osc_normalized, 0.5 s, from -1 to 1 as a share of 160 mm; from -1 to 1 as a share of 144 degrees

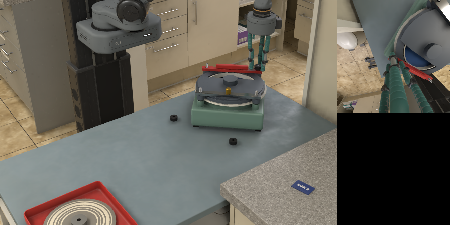R 511 366 149, 0 -1 -100, 54 -84 0, 34. Base. Camera 1741 -799 993, -72 45 -53, 55 84 -3

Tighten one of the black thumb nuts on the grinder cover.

[-0.001, 0.000, 0.000, 0.000, 0.002, 0.446, 0.47, 0.000, 0.000, 0.000]
